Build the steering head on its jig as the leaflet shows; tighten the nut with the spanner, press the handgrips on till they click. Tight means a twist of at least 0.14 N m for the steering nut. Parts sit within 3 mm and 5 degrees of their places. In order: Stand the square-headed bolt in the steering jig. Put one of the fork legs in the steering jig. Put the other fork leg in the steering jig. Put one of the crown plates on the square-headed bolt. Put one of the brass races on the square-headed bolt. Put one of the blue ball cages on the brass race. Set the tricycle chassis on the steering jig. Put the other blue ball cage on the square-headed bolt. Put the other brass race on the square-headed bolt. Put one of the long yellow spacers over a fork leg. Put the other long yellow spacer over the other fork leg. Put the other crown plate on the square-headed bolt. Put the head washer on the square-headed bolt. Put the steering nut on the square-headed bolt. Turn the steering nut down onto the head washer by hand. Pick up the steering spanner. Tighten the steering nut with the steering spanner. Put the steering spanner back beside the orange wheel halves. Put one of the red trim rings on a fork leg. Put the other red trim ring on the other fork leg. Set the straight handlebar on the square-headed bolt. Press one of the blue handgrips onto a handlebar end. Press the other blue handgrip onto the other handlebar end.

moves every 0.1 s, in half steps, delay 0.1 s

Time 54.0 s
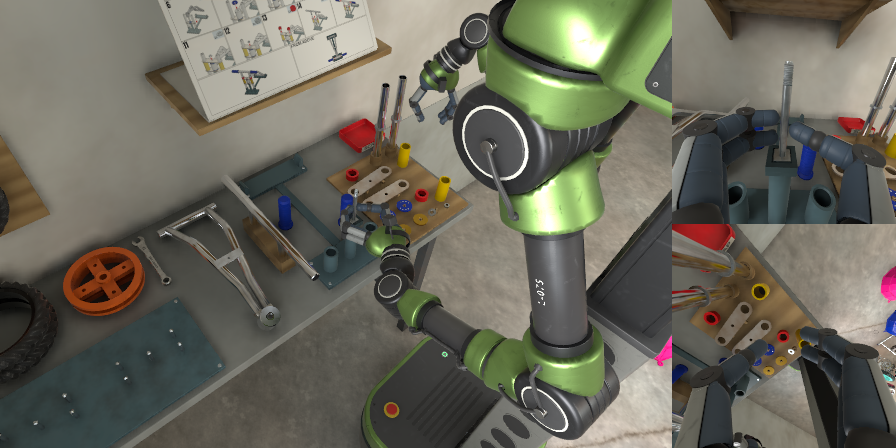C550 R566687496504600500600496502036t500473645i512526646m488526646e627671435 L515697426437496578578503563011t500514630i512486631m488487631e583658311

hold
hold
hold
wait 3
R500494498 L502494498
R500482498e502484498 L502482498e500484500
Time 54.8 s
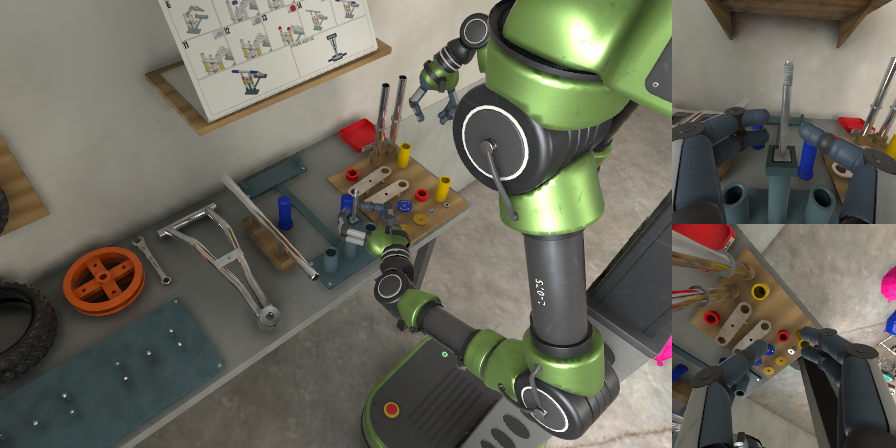C550 R566687496504600500600496502036t500473645i512526646m488526646e627671435 L515697426437497578578503563028t500523630i512478631m488478631e583658311

R500464498e502466498 L502466498e500466502
R502446500e500450500 L500448500e500450500
R502434498e498444502 L500434500e502444498
R502434498e498444502 L500432498e502442498
R502438498e500444500 L502438498e502444498
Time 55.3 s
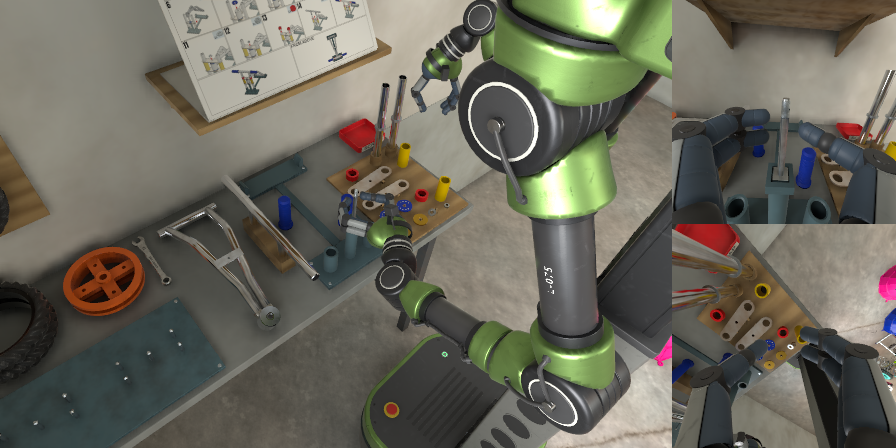C550 R566678496504600500600496502036t500473645i512526646m488526646e626665435 L515688426437496578578503563028t500523630i512478631m488478631e584651311

R500442498e500444500 L502442498e500444500
R500446500e502444498 L502446498e500446502
R500456500e504444494 L500456498e498448506
hold
R502488498
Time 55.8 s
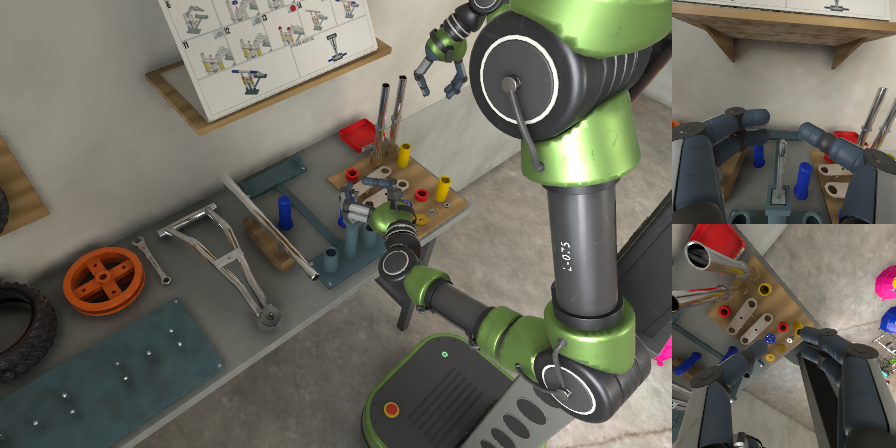C550 R566667496504600500600496502036t500473645i512526646m488526646e626653435 L515677426437496578578503563028t500523630i512478631m488478631e584640311

L502496500
hold
hold
hold
R487498515500500502500 L493484514497506516500
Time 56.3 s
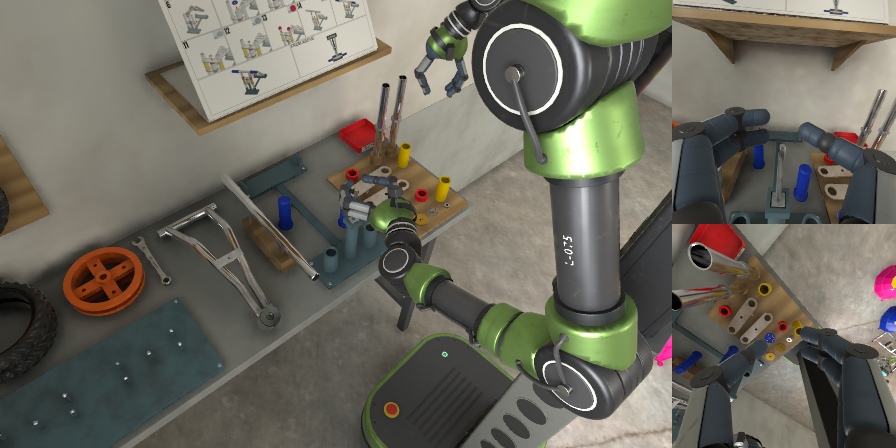C550 R566667496504600500600496502036t500473645i512526646m488526646e627651435 L515677426437497578578503563028t500523630i512478631m488478631e583638311

R472498534 L482468529490512533500
R448498561 L471454544485518551500
R431498582500500502500 L465448550480522561500
R423498592 L461450548478526567500
R425500588502502502500 L458456540476528569500
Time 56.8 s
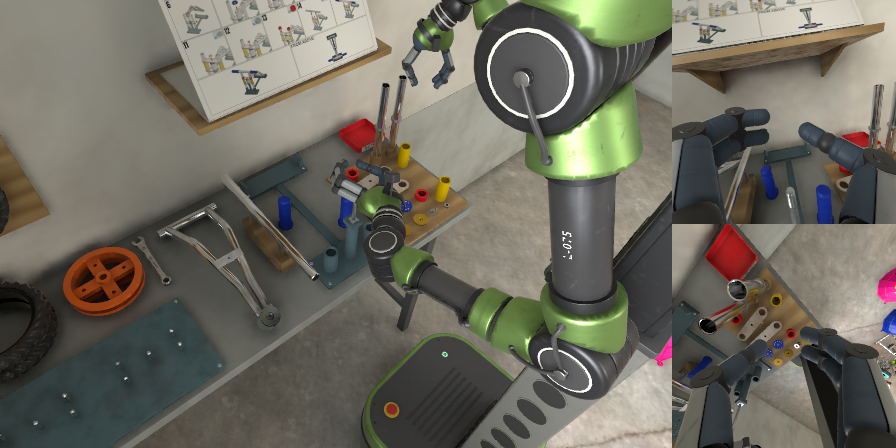C550 R558667506503600499600497502036t500473645i512526646m488526646e621650443 L511669433448486584579530554028t500523630i512478631m488478631e584641318

R440504571 L458462526476528571500
R459506550502502500500 L459468514474530571500
R478504527502500500500 L462472504474532569500
L460478496474532567500
L461482488472534567500
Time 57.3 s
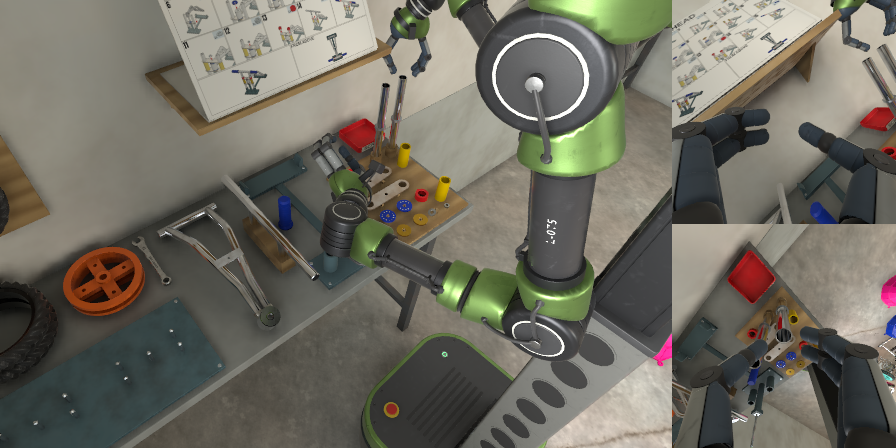C550 R548668518503600500600497502036t500473645i512526646m488526646e612645454 L504662439476482595562573529028t500523630i512478631m488478631e579646333

L459488482472534567500
L459492474470536564500
L460498466468538562500
L460502456466538562500
L461504450464538562500
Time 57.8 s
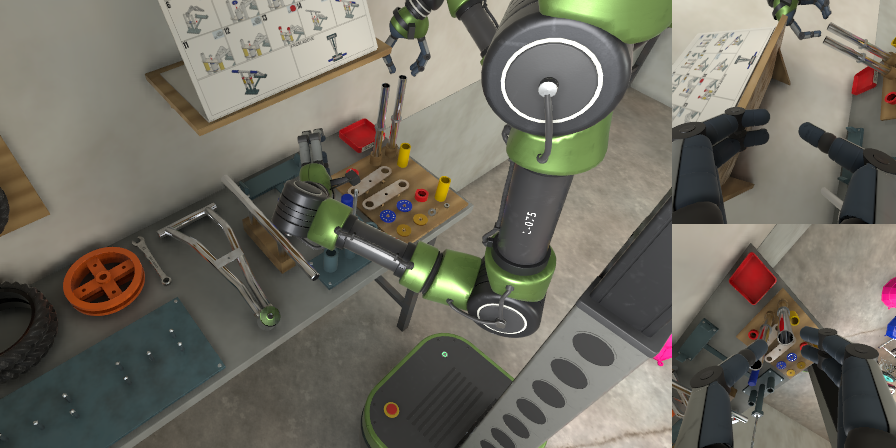C550 R548668518503600500600497502036t500473645i512526646m488526646e612645455 L496661434506498600525597500028t500523630i512478631m488478631e569650343

L461506442461538560500
L462510436459538556500
L462512430457538554500
L462514424455538553500
L463518418451538551500
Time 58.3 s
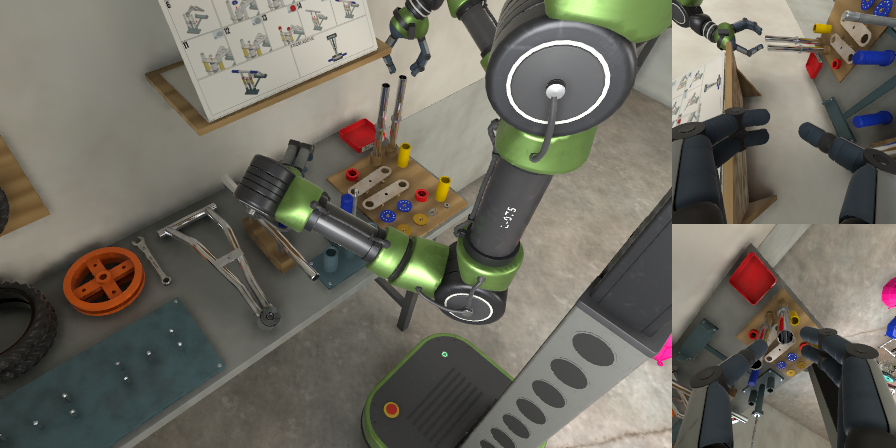C550 R548668518503600500600497502036t500473645i512526646m488526646e612645455 L488664422526532591481594472028t500523630i512478631m488478631e557651349

L463518412447538549500
L463520406445536547500
L464520402443534547500
L462520398439532545500
L462520394437530542500
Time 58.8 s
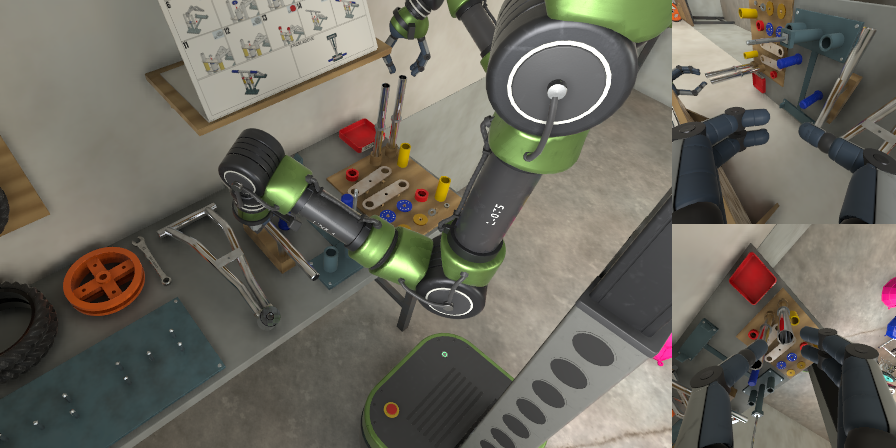C550 R548668518503600500600497502036t500473645i512526646m488526646e612645455 L480669403529571565443567452028t500523630i512478631m488478631e550652351

L460518390434526540500
L459516385434522540500
L459512385432516538500
L458508389436512536500
L465502408446506529500
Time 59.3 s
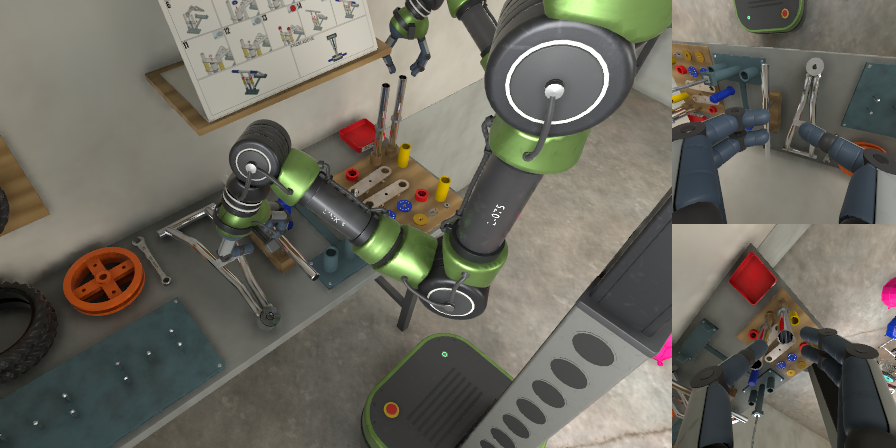C550 R548668518503600500600497502036t500473645i512526646m488526646e612645455 L471673379513597522422523442028t500523630i512478631m488478631e551652351

L474500430461504522500
L486500459475502515500
L493500480
hold
hold
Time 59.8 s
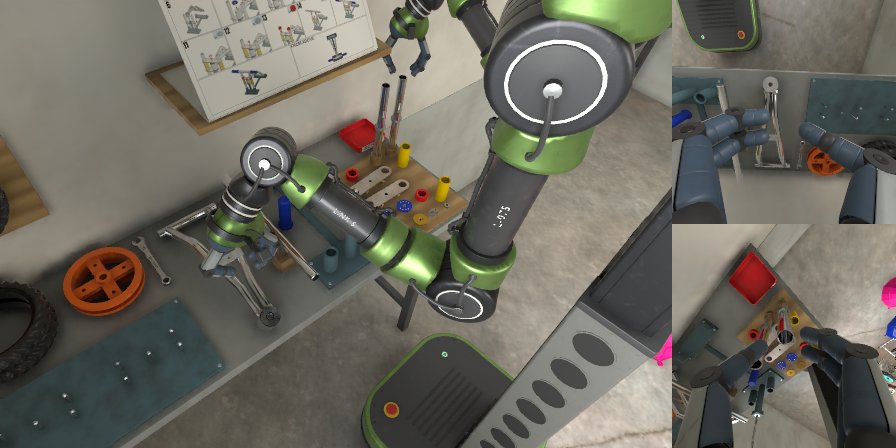C550 R548668518503600500600497502036t500473645i512526646m488526646e612645455 L466673367501600500419500441028t500523630i512478631m488478631e554652350

hold
hold
hold
hold
R504500500
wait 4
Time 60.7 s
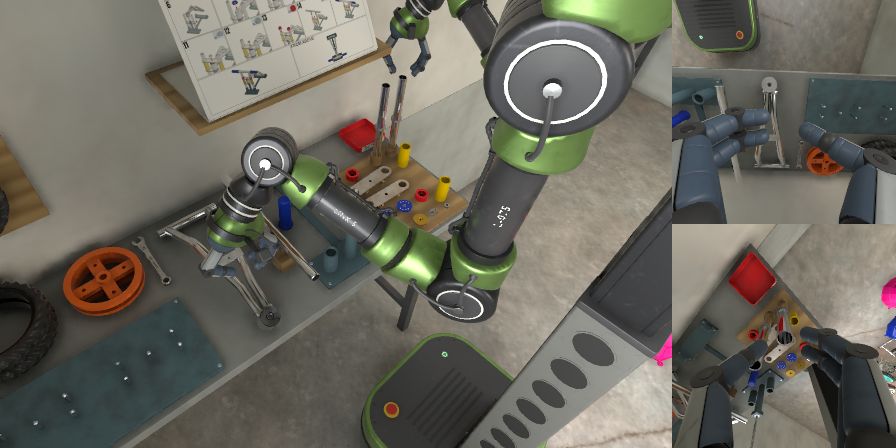C550 R548668519503600500600497502036t500473645i512526646m488526646e612645455 L466673367500600499419500441028t500523630i512478631m488478631e555652350

Lt500502502i500498502m500498502
Lt500513511i500487511m500487511
Lt500532517i500468517m500468517
Lt500543514i500460514m500460514
Lt500537505i500466505m500466505
Li500481500m500481500
Lt500510498i500488498m500488498
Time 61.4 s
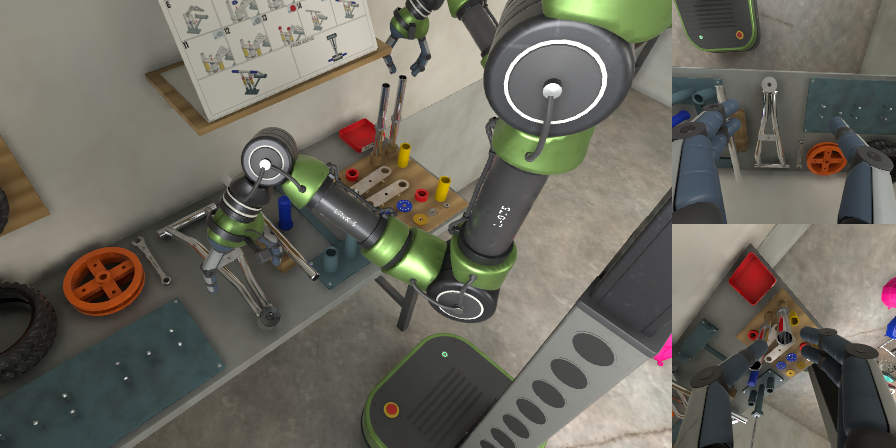C550 R548668519503600500600497502036t500473645i512526646m488526646e612645455 L466673367500600499419500441110t500566647i512438649m488438648e555652350

Lt500504499m500493499
hold
R502508498t500502500i500499500m500499500 Lt500491500i500509500m500509500
R500524496500500498500t500505499i500496499m500496499 Lt500488500i500512500m500512500
R500546494t500501500i500499500m500499500 Lt500489500i500511500m500511500
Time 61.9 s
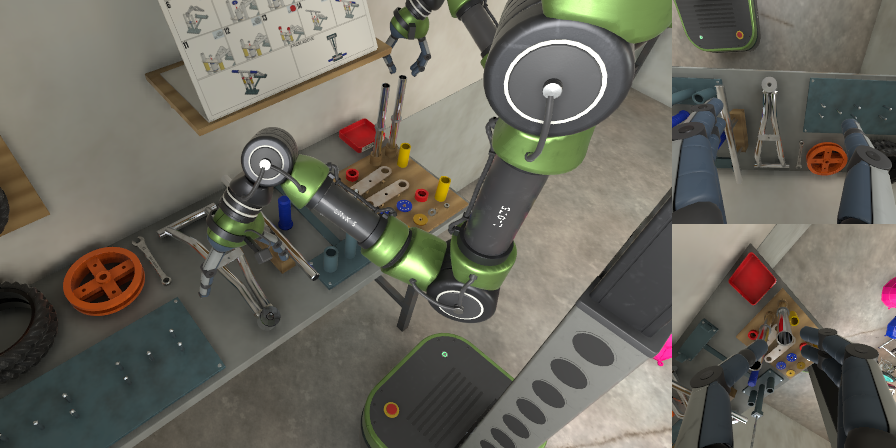C550 R548668519503600500600497502035t500473645i512526646m488526646e612645455 L466673367500600499419500441126t500573646i512429647m488429647e555652350

R500564496t500499500 Lt500489499i500510499m500510499
R502576498 Lt500489500i500511500m500511500
R504582498 Lt500489500i500511500m500511500
R504576498t500504500i500496500m500496500 Lt500488500i500512500m500512500
R502562498 Lt500489500i500511500m500511500
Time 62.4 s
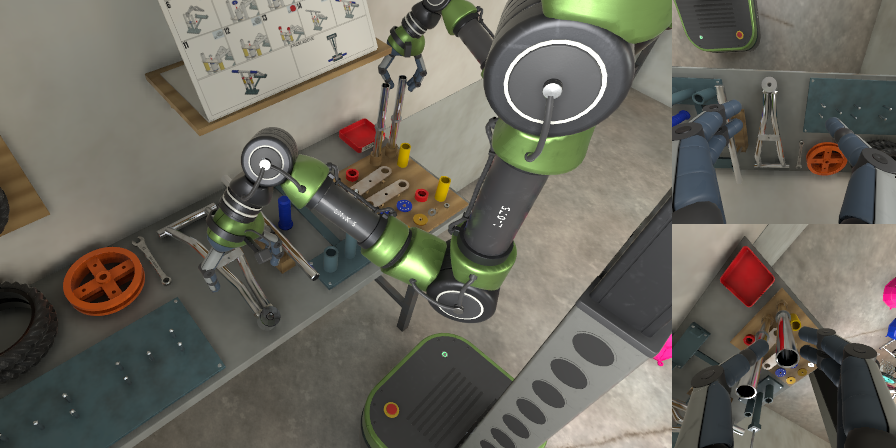C550 R548681518504600500600496502033t500474645i512524646m488525646e614646452 L466673367500600499419500441090t500554646i512448647m488447647e555652350

R502542498i500496500 Lt500489500i500511500m500511500
Rt500504500i500496500m500496500 Lt500488500i500512500m500512500
Rt500504500i500496500m500496500 Lt500499500i500501500m500501500
Rt500504500i500496500m500496500 Lt500495499i500504499m500504499
Rt500504500i500496500m500496500 Lt500496500i500504500m500504500
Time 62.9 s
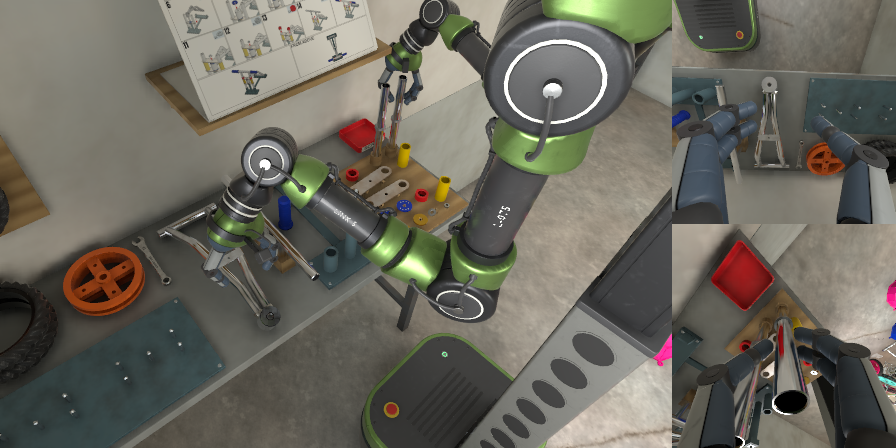C550 R548690518504600500600496502021t500480645i512519646m488519646e615647450 L466673367500600499419500441059t500539646i512463647m488463647e555652350

Rt500504500i500496500m500496500 Li500505500m500505500
Rt500504500i500495500m500496500 Lt500498500i500502500m500502500
Rt500499500i500501500m500496500 Lt500493499i500506499m500506499
Rt500504498i500497498m500498499 Lt500497500i500502500m500502500
Rt500509496i500493497m500495498 Lt500493499i500506499m500506499
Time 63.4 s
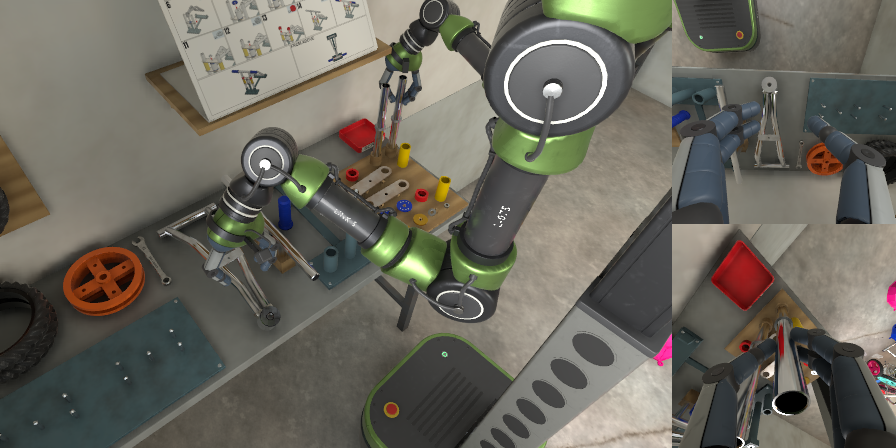C550 R548690518504600500600496502015t500483646i512515647m488515647e615647450 L466673367500600499419500441050t500534645i512467646m488467646e555652350

R502492498t500512495i500492497m500494497 Lt500502500i500499500m500499500
R502478498t500508497i500494498m500495498
R502464498m500494498
R500456500i500494498
R500456500i500493498
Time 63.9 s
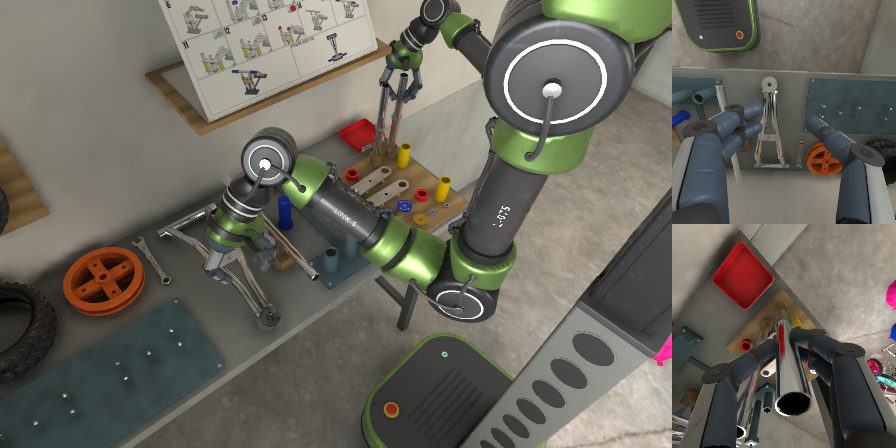C550 R548687518504600500600496502013t500485644i512515646m488515646e615647450 L466673367500600499419500441047t500533645i512468646m488468646e555652350

R502462500t500509497i500492498m500493498
R502472498t500510496i500491497m500492497
Rt500511496m500491497
hold
hold
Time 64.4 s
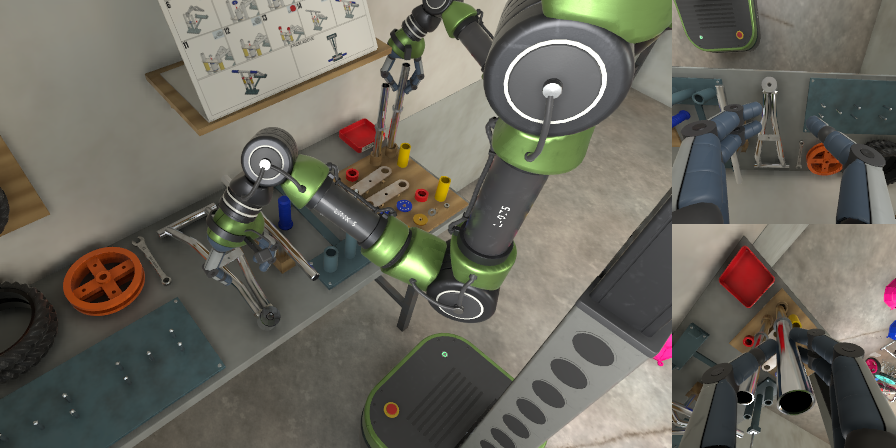C550 R548681518504600500600496502012t500485644i512514646m488515646e614646451 L466673367500600499419500441048t500533645i512468646m488468646e555652350

hold
R513490487
R526478473502496502500
R538446462506492508500
R541416454511486513500
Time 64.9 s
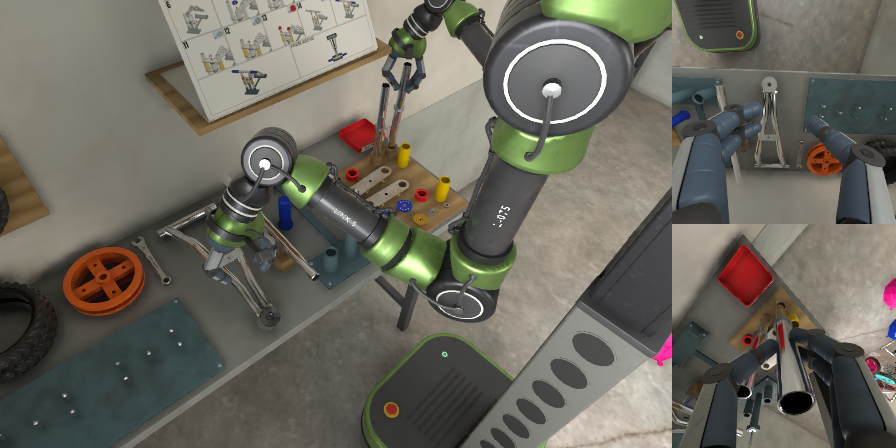C550 R549679517503600501600497502012t500485644i512514646m488515646e615647450 L466673367500600499419500441048t500533645i512468646m488468646e555652350

R532396438513480517500
R515396419515478517500
R490414399511478515500
R466436386509480511500
R447460379504484508500
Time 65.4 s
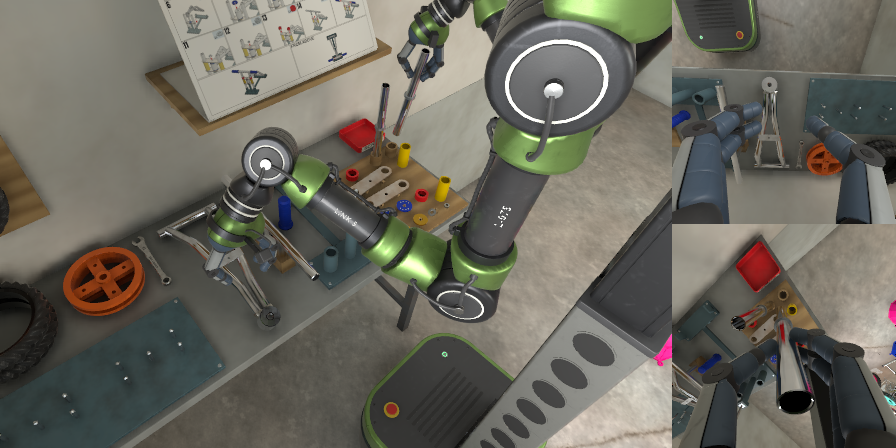C550 R553662504492599509599506515012t500485644i512514646m488515646e621650442 L466673367500600499419500441048t500533645i512468646m488468646e555652350

R435478378502486504500
R429494378500488502500
R425504379498488502500
R423512381498490500500
R421518383496492500500
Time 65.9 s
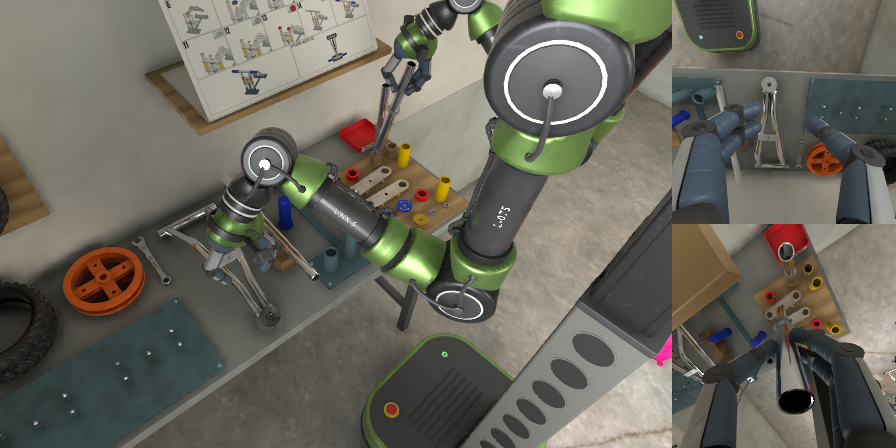C550 R540657480489599511597509525012t500485644i512514646m488515646e622651435 L466673367500600499419500441048t500533645i512468646m488468646e554652350

R421522383496492498500
R420524385496494498500
R421526383494494496500
R423528383494494494500
R425528383494494494500
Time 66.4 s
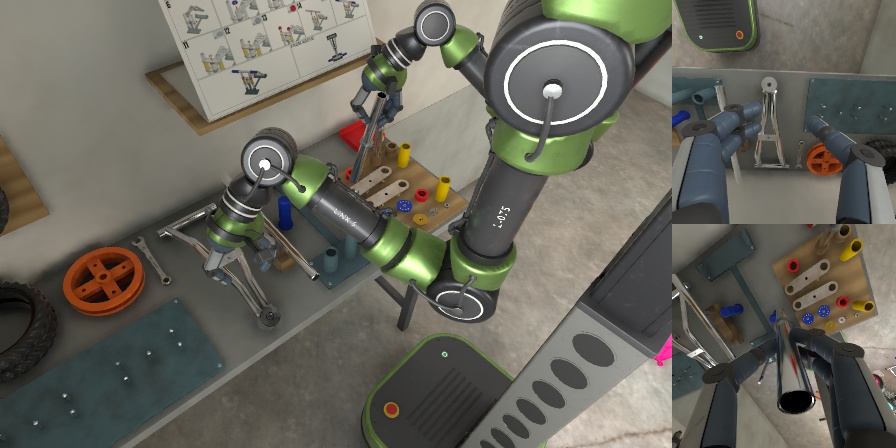C550 R523662456491599508595507529012t500485644i512514646m488515646e617650432 L466673367500600499419500441048t500533645i512468646m488468646e554652350

R427528382494494492500
R431526378494494492500
R437522374495494490500
R453512375495494486500
R469504382497494486500
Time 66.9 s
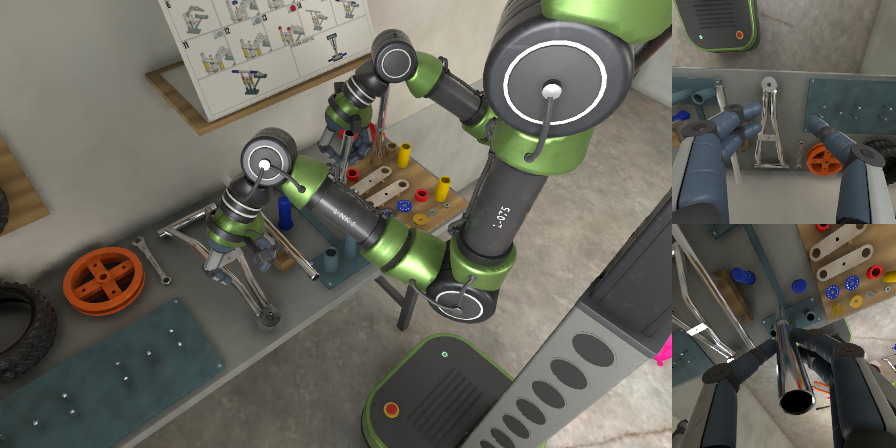C550 R508668432497600504594501533012t500485644i512514646m488515646e605647429 L466673367500600499419500441048t500533645i512468646m488468646e554652350

R485504407497496488500t500510497m500490496
R497510440498496492500
R504510468
R505506488
hold
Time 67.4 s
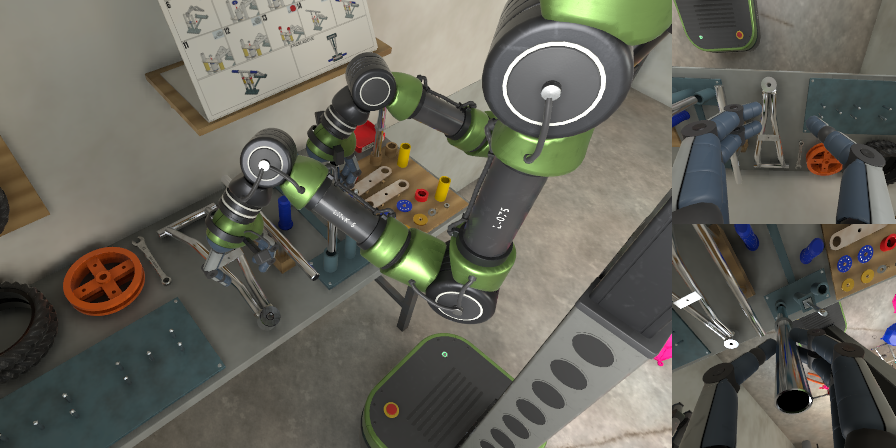C550 R504670414505600503593494536012t500485645i512514646m488515646e598645425 L466673367500600500419500441048t500533645i512468646m488468646e555652350

hold
hold
R504504500
R504508502502500502500
R506512502502500504500
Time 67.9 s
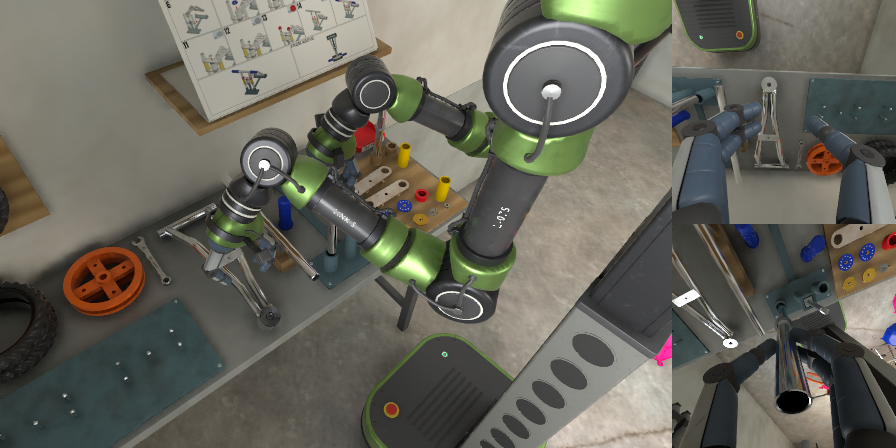C550 R504671414505600503593494536012t500485645i512514646m488515646e598645424 L466673367500600500419500441048t500533645i512468646m488468646e554652350

R504510502
R504506502
R504504500
R504506500
R504510500
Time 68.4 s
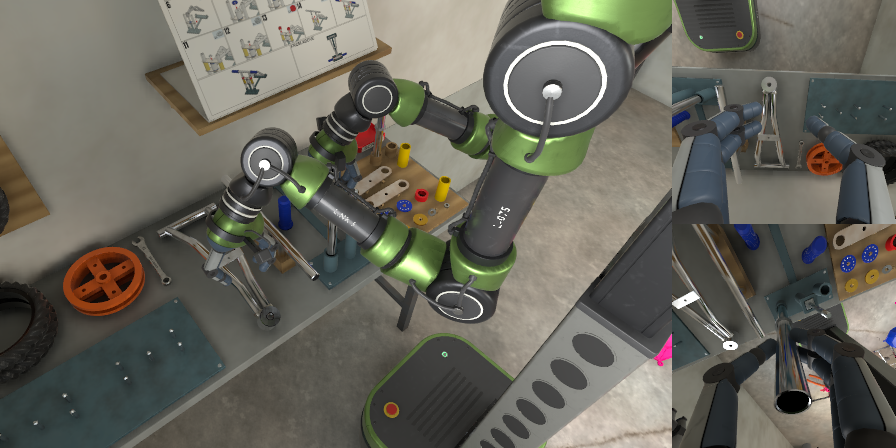C550 R504673414504600503593495536012t500485645i512514646m488515646e600646425 L466673367500600500419500441048t500533645i512468646m488468646e554652350

R502512500
R502512500
hold
hold
hold
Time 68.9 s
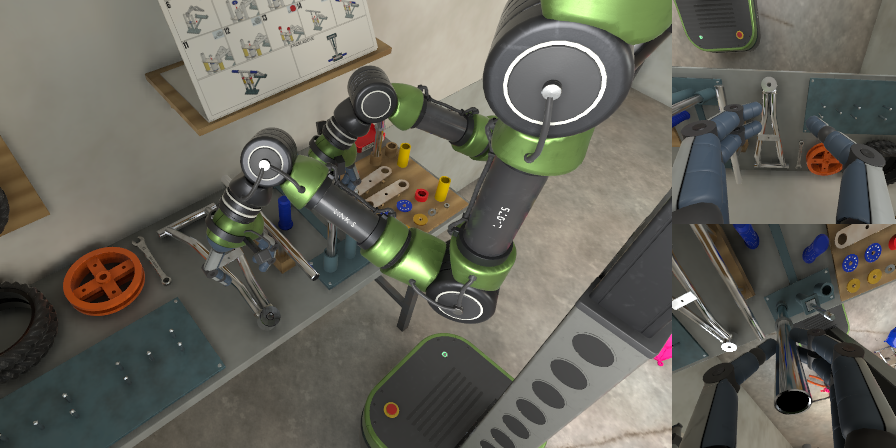C550 R504675414504600503593495536012t500485645i512514646m488515646e600646425 L466673367500600500419500441048t500533645i512468646m488468646e554652350

hold
R504498500
hold
R506498502
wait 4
R504516500
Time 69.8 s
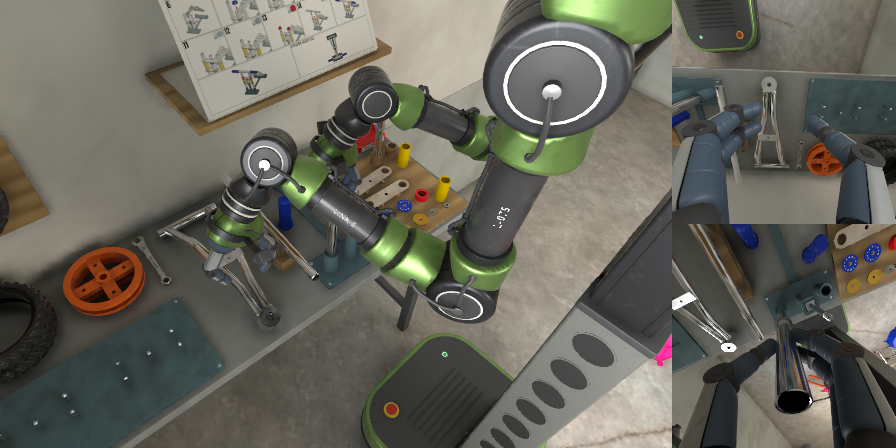C550 R504676415504600503593495536012t500485645i512514646m488515646e601646425 L466673367500600500419500441048t500533645i512468646m488468646e554652350

R504536500
R504556500
R502564500
R502556500
R504544500t500508497i500493497m500493497
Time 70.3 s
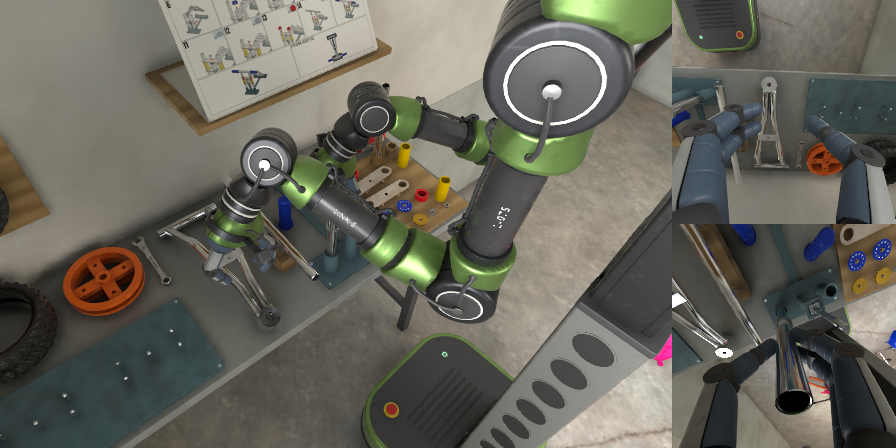C550 R504684415504600503593495536012t500485645i512514646m488515646e603647425 L466673367500600500419500441048t500533645i512468646m488468646e554652350

R504526498t500503499i500498499m500497499
Rt500499500i500501500m500501500
Rt500498500i500502500m500502500
Rt500497500i500503500m500503500
Rt500496500i500504500m500504500
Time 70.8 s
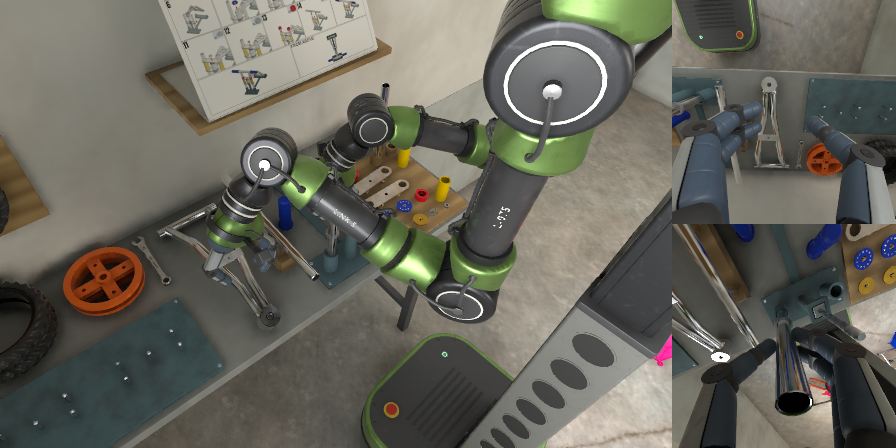C550 R504689415504600503593495536016t500483645i512516646m488517646e604647425 L466673367500600500419500441048t500533645i512468646m488468646e554652350

Rt500493500i500506500m500506500
hold
hold
hold
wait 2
R502476500
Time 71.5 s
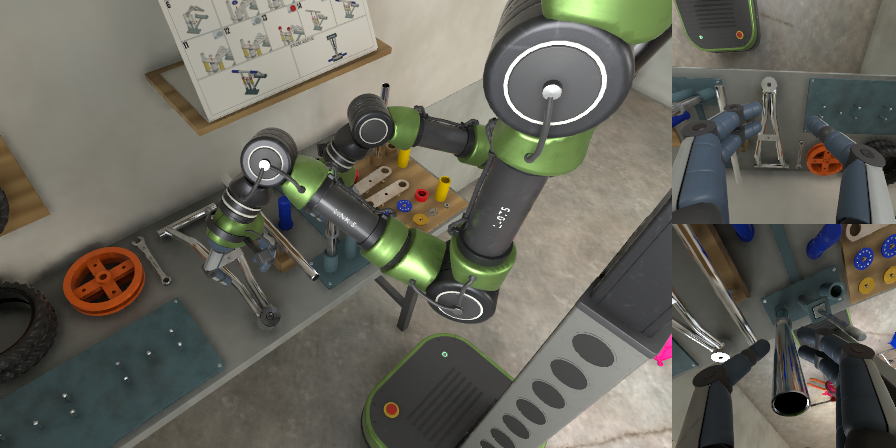C550 R504689415504600503593495536030t500476645i512523646m488523646e604647425 L466673367500600500419500441048t500533645i512468646m488468646e554652350

R502452500
R502420500
R504400504t500497500i500503500m500503500
R505398524498502500500
R509410549498504500500
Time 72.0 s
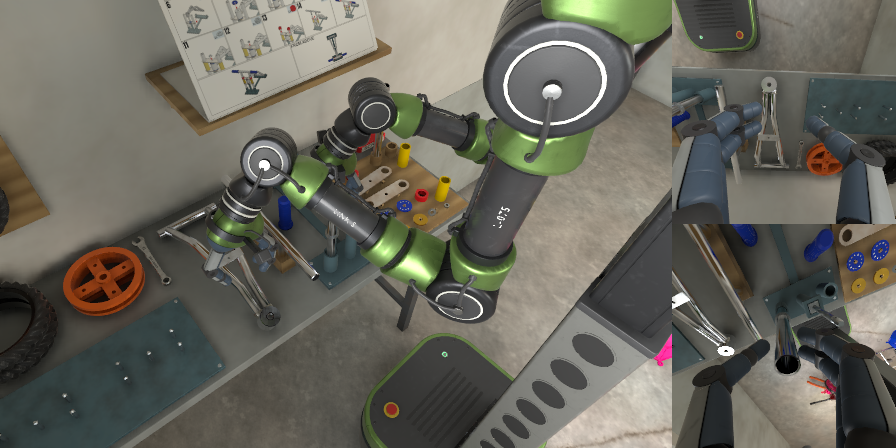C550 R504679415503600503593496536031t500475645i512523646m488523646e602646425 L466673367500600500419500441048t500533645i512468646m488468646e554652350

R523444579496506500500
R538480602496508502500
R551510615496508502500
R559528616498508502500
R564538612498508502500 L504498500
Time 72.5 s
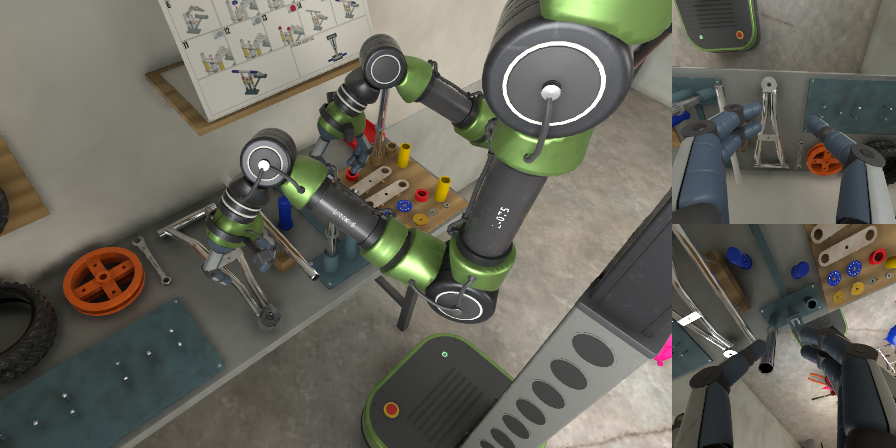C550 R509669430502600501594498533036t500473645i512526646m488526646e603647429 L466673367500600500419500441048t500533645i512468646m488468646e554652350

R566542610500508504500
R566546608500508504500
R566548608502508504500
R566550608502508502500
R564550608502508502500
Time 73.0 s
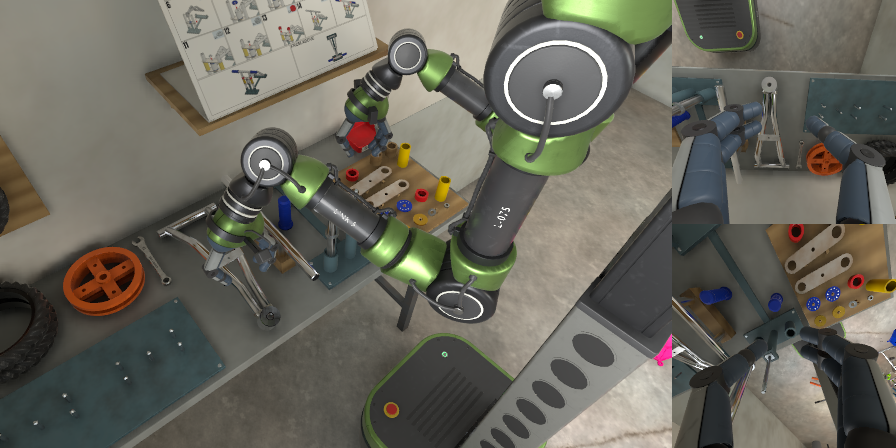C550 R521677453500600499596500527036t500473645i512526646m488526646e616650432 L466673367500600500419500441048t500533645i512468646m488468646e554652350

R562548610502508500500
R560546612502508500500
R556542613
R551538617502506498500
R541526617502506496500
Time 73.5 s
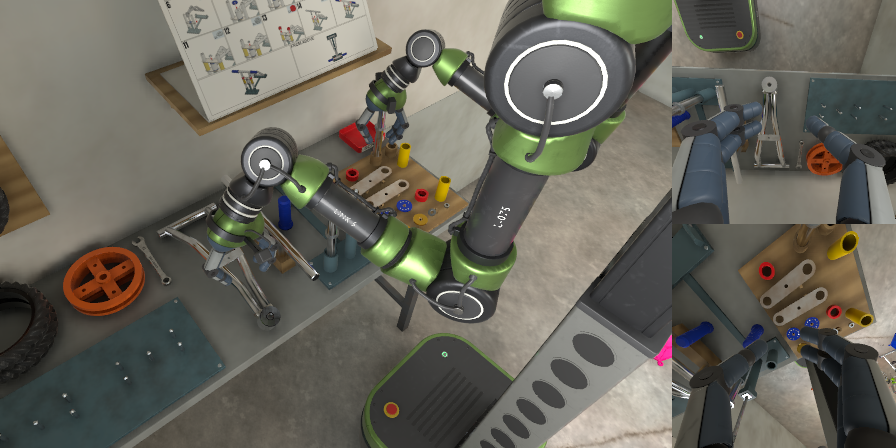C550 R533687475499600500597501522036t500473645i512526646m488526646e622651434 L466673367500600500419500441048t500533645i512468646m488468646e554652350

R530514610502506494500
R515502591
R506494566500502494500
R502492538
hold
